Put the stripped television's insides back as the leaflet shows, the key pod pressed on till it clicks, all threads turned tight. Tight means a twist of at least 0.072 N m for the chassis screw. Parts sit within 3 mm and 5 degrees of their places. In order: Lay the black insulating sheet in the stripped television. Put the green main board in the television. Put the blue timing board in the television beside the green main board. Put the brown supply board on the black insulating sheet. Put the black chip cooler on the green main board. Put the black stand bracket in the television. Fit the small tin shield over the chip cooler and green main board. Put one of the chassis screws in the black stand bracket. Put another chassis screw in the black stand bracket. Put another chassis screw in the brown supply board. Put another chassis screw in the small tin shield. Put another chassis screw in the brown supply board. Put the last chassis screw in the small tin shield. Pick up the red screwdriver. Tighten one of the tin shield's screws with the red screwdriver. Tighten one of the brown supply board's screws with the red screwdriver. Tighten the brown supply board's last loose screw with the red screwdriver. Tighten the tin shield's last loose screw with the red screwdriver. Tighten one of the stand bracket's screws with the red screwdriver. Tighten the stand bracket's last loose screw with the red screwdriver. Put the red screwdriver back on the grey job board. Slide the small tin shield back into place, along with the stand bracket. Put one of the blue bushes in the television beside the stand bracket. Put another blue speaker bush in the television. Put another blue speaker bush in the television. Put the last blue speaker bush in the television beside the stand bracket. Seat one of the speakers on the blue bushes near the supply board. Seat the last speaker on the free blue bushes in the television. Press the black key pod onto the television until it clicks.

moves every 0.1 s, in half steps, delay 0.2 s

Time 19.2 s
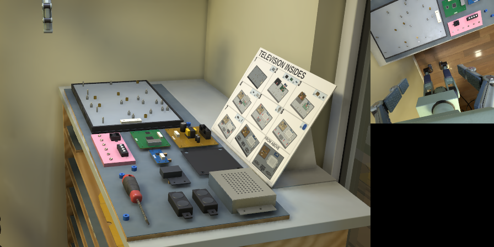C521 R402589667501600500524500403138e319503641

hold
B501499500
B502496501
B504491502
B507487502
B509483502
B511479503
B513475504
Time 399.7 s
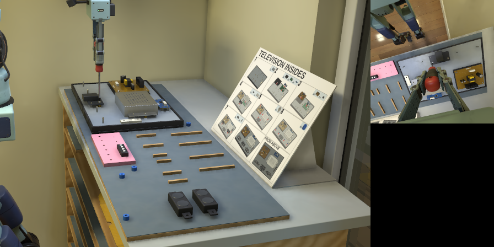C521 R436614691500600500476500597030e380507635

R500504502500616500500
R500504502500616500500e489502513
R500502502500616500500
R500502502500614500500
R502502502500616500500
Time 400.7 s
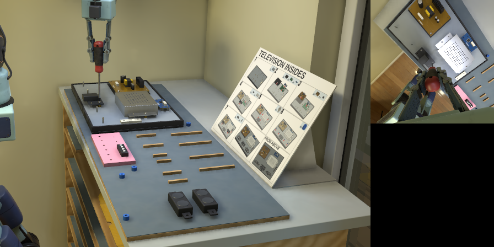C521 R437614692501600501594500466030e374508641

R500502500500616500500
R502502500500618500500e476512528
R500502498500616500500
R500502500500614500500e468516534
R500502500500614500500
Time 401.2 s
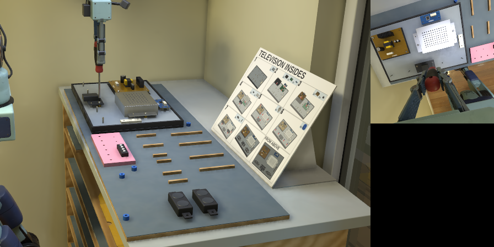C521 R437614691500600500511500401030e369511647

R498502500500616500500
R498502500500616498500e461530547
R498502500500616498500
R498502500500616500500
R498502500500616500500
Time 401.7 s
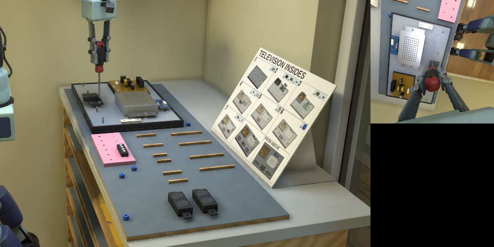C521 R437614690500600501417500445030e359518659

R498502502500608500500
R498502502498568498500
hold
hold
hold
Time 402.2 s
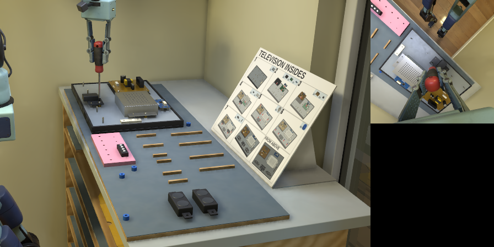C521 R436614691500600500404500526030e353526668

R500502500500500500500
hold
hold
R500494500500488500500e500498498
R502488500500474500500
R502490500500456500500
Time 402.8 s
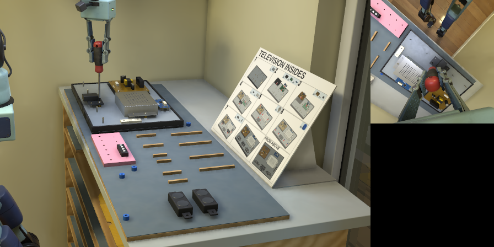C521 R436614691500600500403500525030e353525668

R502496498500438500500
R502498500500418500500
R500500500500404500500
R502500502500396500500
R502498502502392500500e533470456
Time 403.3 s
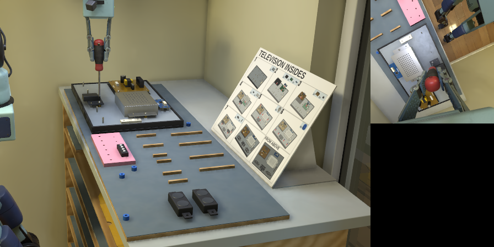C521 R437613690500600500409500459030e358518659

R502498502502394500500
R500500502500394500500
R500500502500394500500
R500498502500396500500
R500498502500396500500e522490476
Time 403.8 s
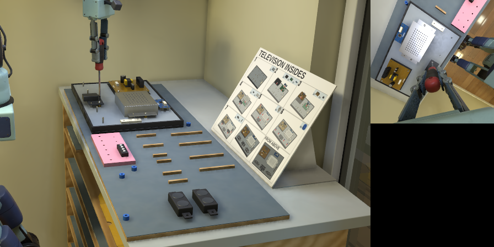C521 R437613691501600500477500403030e368511647

R500500502500394500500
R498502502500392500500
R498500500500394500500
R498498500500396500500e513496487
R498498502500396500500
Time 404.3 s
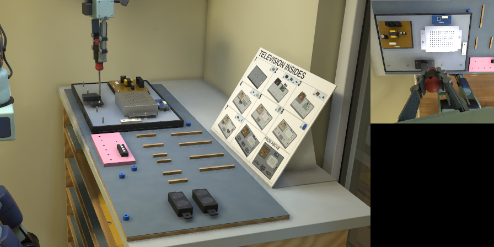C521 R437613692501600501570500429030e374508641

R498500500500396500500
R498500500500392500500
R498500500500394500500
R498500500500394500500e506500496
R498500498500396500500
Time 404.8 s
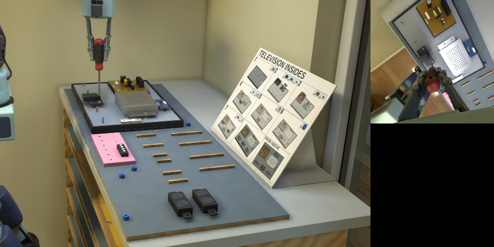C521 R437613692500600501598499522030e377507637

R498500498500394500500
R500500498500394500500
R500500498500400500500
R500498498500440500500
R500498500500480500500
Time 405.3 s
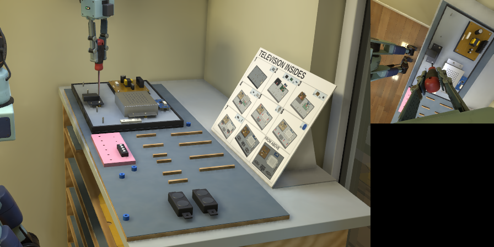C521 R436613691500600500534500594030e379507635

R500500502500496500500
hold
hold
R500504498
R502506498
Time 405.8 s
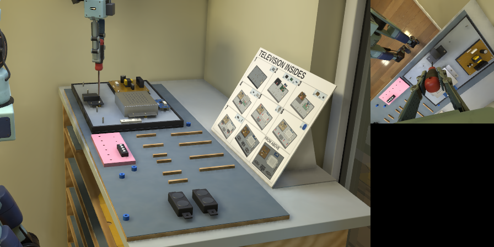C521 R436613691500600500517500599030e379507635

R502508500
R500506500500508500500
R500504500500548500500
R500500500500592500500e489502513
R500500502500610500500
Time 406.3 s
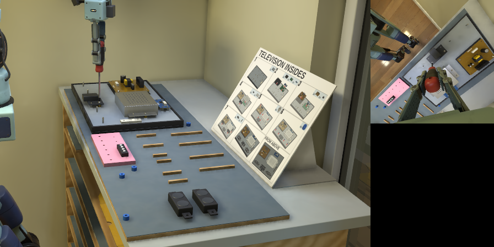C521 R436615691500600500532500595030e379507636

R500500502500614500500
R500500502500614500500
R502500502500614500500
R502500502500616500500e485504515
R502500500502614500500
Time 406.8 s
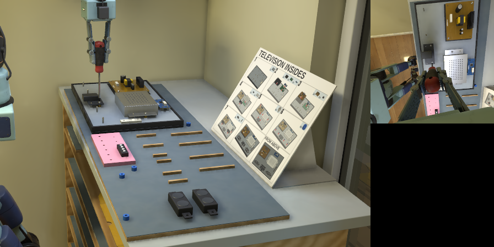C521 R437615691500600500599500517030e377508639

R500500500502614500500
R502500500500616500500e481506517
R502500500500614500500
R500500500500612498500e476508524
R500500498500614498500
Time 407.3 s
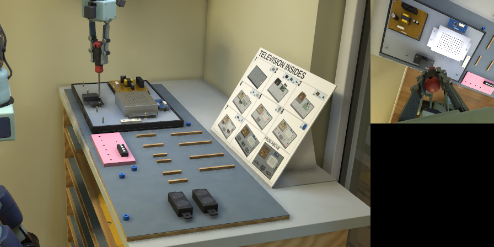C521 R437615691500600500568500427030e372509644

R500500498500616498500
R502500498500614500500e470518534
R502500498500614500500
R500500500498616498500
R498500500498616498500e459532549
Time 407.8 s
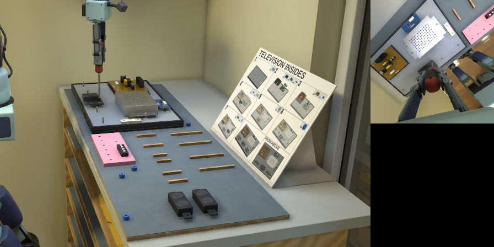C521 R437615691499600501467501406030e365513652

R498500498498614498500
R498500498498614498500
R498502498498612498500
R498502498498606500500e468548552
R498502500498566500500
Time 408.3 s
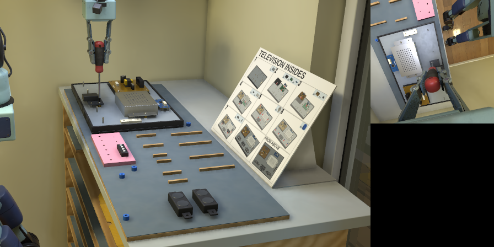C521 R437615691500600501401500486030e355523665

R500502500498522500500
R500502500498502500500
hold
hold
R500494498500488500500
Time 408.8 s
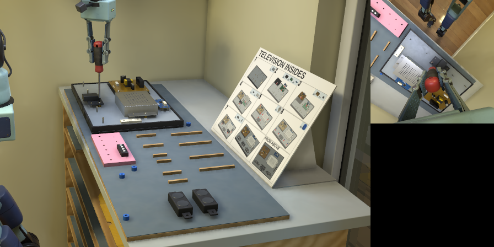C521 R436615691500600500404500526030e353527670

R500488498500474500500
R502488498500456500500
R502496500500438500500
R502500502500418500500
R502500502500402500500
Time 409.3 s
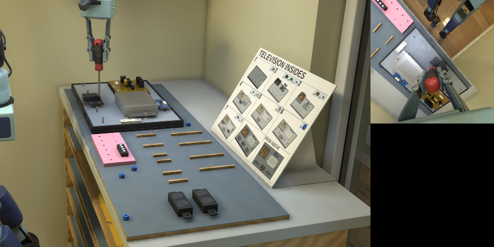C521 R437613690500600500400500501030e355523665

R502498500500398500500e529466456
R502498502500396500500
R500500502500394500500
R500500502502396500500
R500498502502394500500e529480462
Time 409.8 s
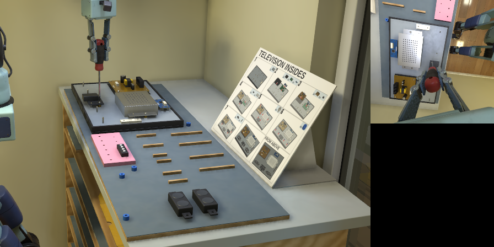C521 R437613691500600500440500420030e363513653

R500498502500396500500
R500500502500396500500
R500500502500396500500
R498500502500394500500e519494483
R498498502500394500500
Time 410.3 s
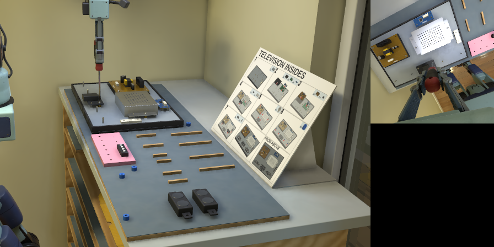C521 R437613691500600501536500407030e371509643

R498500500500394500500
R498500500500396502500
R498500500500394502500e511498491
R498500500500394500500
R498500500500396500500
